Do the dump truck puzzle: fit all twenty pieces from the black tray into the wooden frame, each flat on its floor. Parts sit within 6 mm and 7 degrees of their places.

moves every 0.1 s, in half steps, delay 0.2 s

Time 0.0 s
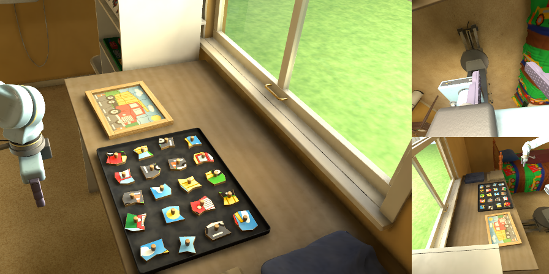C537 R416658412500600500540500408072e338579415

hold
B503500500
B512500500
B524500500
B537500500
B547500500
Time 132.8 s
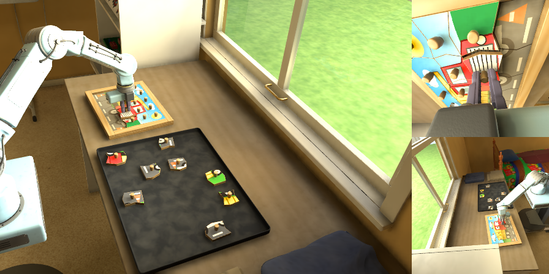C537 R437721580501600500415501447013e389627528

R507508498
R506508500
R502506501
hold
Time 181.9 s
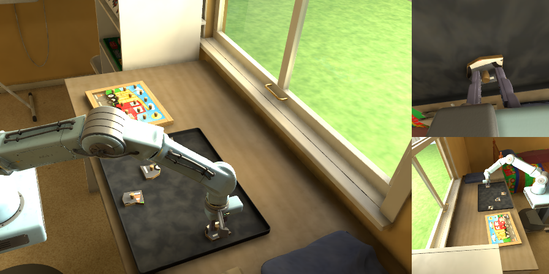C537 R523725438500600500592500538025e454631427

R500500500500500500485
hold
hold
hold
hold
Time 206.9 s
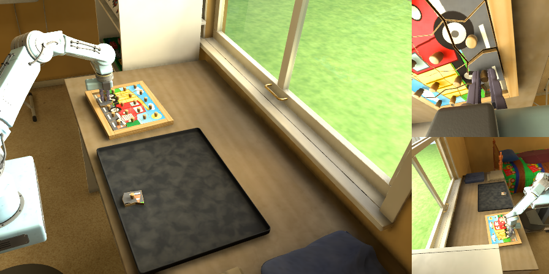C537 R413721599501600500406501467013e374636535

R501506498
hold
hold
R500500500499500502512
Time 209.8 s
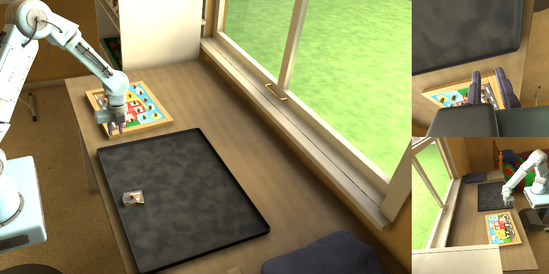C537 R439711528499600500407499464025e391598503

R536500402500498500500
R536500402
R538500403
R536500402498500499500
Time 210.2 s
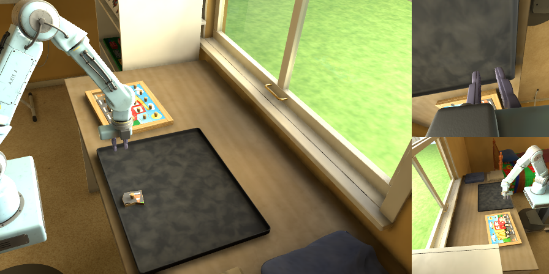C537 R447711506499600500407500463025e400594493

R535502404
R535506404
R536512409500498500500
R528524425
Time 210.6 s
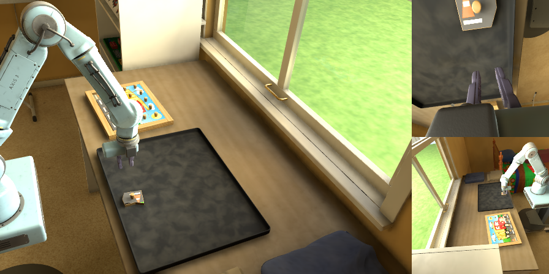C537 R455711485500600500407500463025e408593482

R520532444
R512532470
R506528487
R501516498
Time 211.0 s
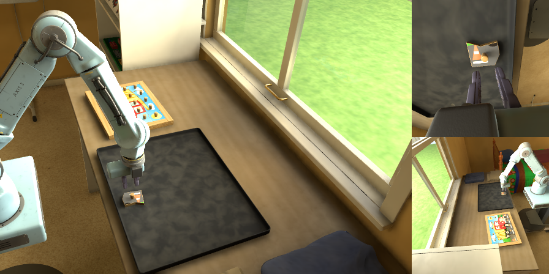C537 R461716468500600500408500462025e418595473

R500506500
hold
hold
R501502498500502500500
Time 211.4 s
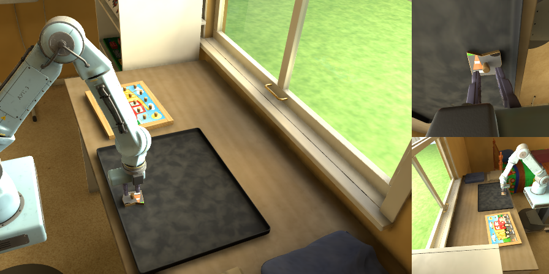C537 R462720467500600500408499462025e422597472

R499508496
R499516497
R498522499
R498520499
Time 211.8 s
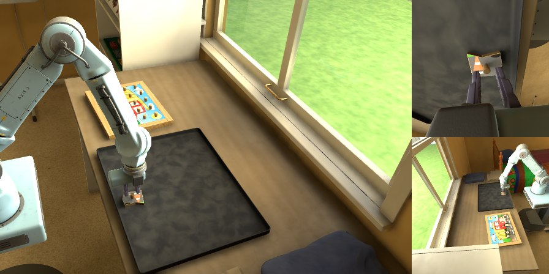C537 R462721466500600500407500463025e422598472

R496514499
R496506499
hold
hold
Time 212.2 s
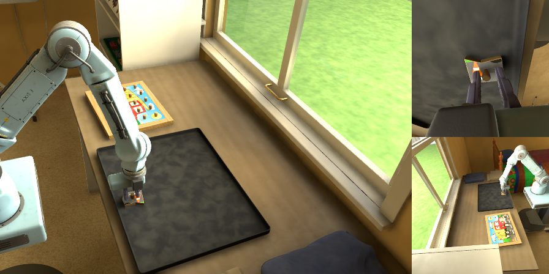C537 R461725466500600500407499463025e425600472

R500500500500500500485
hold
hold
hold
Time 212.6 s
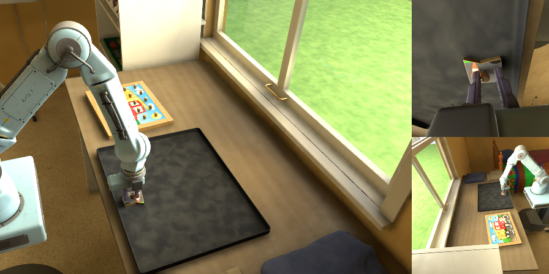C537 R461725466500600500407499463020e426600472

hold
R500500500500500500496
hold
hold
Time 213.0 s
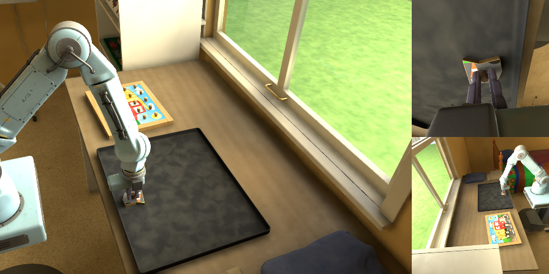C537 R461725466500600500407499463013e426600472

R500482500
R498462506
R489444526501496498500
R479440552500488500500e436462515
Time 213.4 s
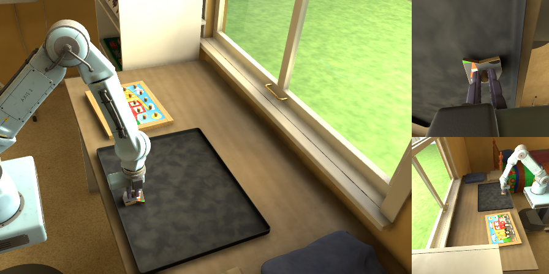C537 R461722466500600500407500463013e424599472

R468454578500476500500
R464476591500468500500
R462490599500464500500
R461498601500462500500
